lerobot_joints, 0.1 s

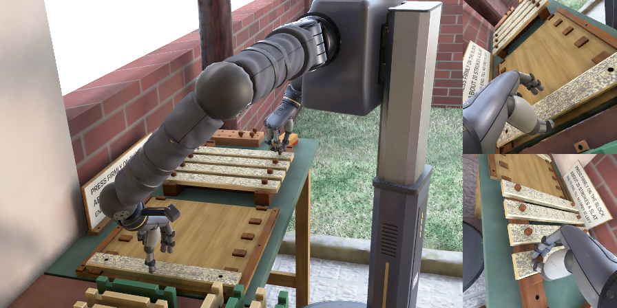R joints 45 60 -90 134 37 -42 16, 299 -106 65, 0 0 -100, 38 93 0, 5, tips 15 35 124, 23 51 124, 6 61 125, -10 43 56, -22 42 51. L joints 77 98 -123 87 143 -54 -120, 262 525 46, 0 0 -100, -28 96 0, 61, tips 15 -9 124, 24 -85 126, 7 -84 125, -10 -40 66, -22 -39 59. Torso joints 774. Base. Camera -424 1211 691, 52 -76 -39, -83 -55 -5
{"right_j1.pos": 45.3, "right_j2.pos": 59.9, "right_j3.pos": -90.4, "right_j4.pos": 133.8, "right_j5.pos": 36.5, "right_j6.pos": -42.5, "right_j7.pos": 15.7, "right_grip.pos": 6, "right_thumb_x.pos": 15.2, "right_thumb_y.pos": 35.5, "right_thumb_z.pos": 123.9, "right_index_x.pos": 23.5, "right_index_y.pos": 50.9, "right_index_z.pos": 124.2, "right_middle_x.pos": 5.7, "right_middle_y.pos": 60.7, "right_middle_z.pos": 125.0, "right_ring_x.pos": -10.0, "right_ring_y.pos": 43.3, "right_ring_z.pos": 55.8, "right_little_x.pos": -21.7, "right_little_y.pos": 41.9, "right_little_z.pos": 51.0, "left_j1.pos": 77.1, "left_j2.pos": 98.0, "left_j3.pos": -122.7, "left_j4.pos": 86.5, "left_j5.pos": 143.4, "left_j6.pos": -54.3, "left_j7.pos": -119.9, "left_grip.pos": 64, "left_thumb_x.pos": 15.1, "left_thumb_y.pos": -8.5, "left_thumb_z.pos": 124.5, "left_index_x.pos": 24.2, "left_index_y.pos": -84.7, "left_index_z.pos": 125.6, "left_middle_x.pos": 6.7, "left_middle_y.pos": -84.3, "left_middle_z.pos": 125.2, "left_ring_x.pos": -9.6, "left_ring_y.pos": -39.9, "left_ring_z.pos": 65.7, "left_little_x.pos": -21.6, "left_little_y.pos": -38.6, "left_little_z.pos": 59.2, "t1.pos": 773.6, "forward.pos": 0.0, "left.pos": 0.0, "turn_left.pos": 0.0}

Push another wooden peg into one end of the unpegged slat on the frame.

{"right_j1.pos": 45.1, "right_j2.pos": 59.9, "right_j3.pos": -90.5, "right_j4.pos": 133.4, "right_j5.pos": 36.3, "right_j6.pos": -42.1, "right_j7.pos": 15.6, "right_grip.pos": 0, "right_thumb_x.pos": 13.2, "right_thumb_y.pos": 52.5, "right_thumb_z.pos": 117.4, "right_index_x.pos": 23.0, "right_index_y.pos": 49.2, "right_index_z.pos": 124.2, "right_middle_x.pos": 5.7, "right_middle_y.pos": 45.7, "right_middle_z.pos": 118.1, "right_ring_x.pos": -10.1, "right_ring_y.pos": 43.6, "right_ring_z.pos": 55.6, "right_little_x.pos": -21.4, "right_little_y.pos": 41.8, "right_little_z.pos": 51.0, "left_j1.pos": 77.1, "left_j2.pos": 97.9, "left_j3.pos": -122.7, "left_j4.pos": 86.5, "left_j5.pos": 143.4, "left_j6.pos": -54.3, "left_j7.pos": -119.8, "left_grip.pos": 64, "left_thumb_x.pos": 15.2, "left_thumb_y.pos": -8.3, "left_thumb_z.pos": 124.5, "left_index_x.pos": 24.2, "left_index_y.pos": -84.0, "left_index_z.pos": 125.6, "left_middle_x.pos": 6.7, "left_middle_y.pos": -84.0, "left_middle_z.pos": 125.3, "left_ring_x.pos": -9.7, "left_ring_y.pos": -39.8, "left_ring_z.pos": 65.7, "left_little_x.pos": -21.3, "left_little_y.pos": -38.9, "left_little_z.pos": 58.5, "t1.pos": 773.4, "forward.pos": 0.0, "left.pos": 0.0, "turn_left.pos": 0.0}
